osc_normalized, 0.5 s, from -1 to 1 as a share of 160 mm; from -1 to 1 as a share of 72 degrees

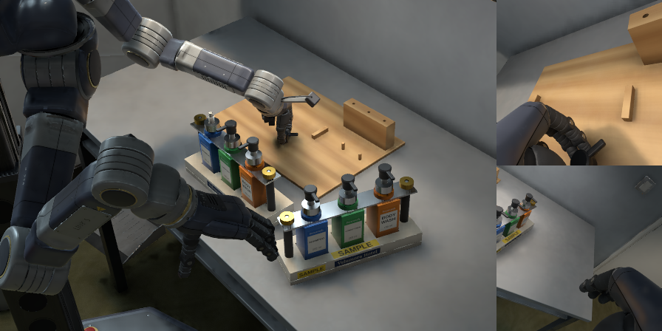R 271 -522 384, 0 0 -100, 98 20 0, 96, tips 15 -12 123, 21 106 124, 4 106 125, -13 107 122, -28 104 102. L 505 190 31, 0 0 -100, -38 -93 0, 16, tips 16 -30 124, 23 -61 125, 6 -61 125, -10 -40 64, -21 -39 58. Base. Camera 212 -1287 1160, 10 77 -63, 98 -19 -7

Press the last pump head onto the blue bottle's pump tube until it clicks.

[0.000, 0.000, 0.000, 0.000, 0.000, 0.000, -1.00, 0.000, 0.000, 0.000, 0.000, 0.000, 0.000, 0.000, 0.000, 0.000, 0.000, 0.000, 0.000, 0.000, 0.000, 0.000, -0.172, -0.066, 0.420, -0.004, -0.002, -0.305, 0.99, 0.001, -0.012, 0.002, -0.002, 0.021, -0.007, -0.006, 0.017, -0.001, 0.001, 0.000, -0.029, -0.002, -0.005, -0.020, 0.000, 0.000, 0.000]
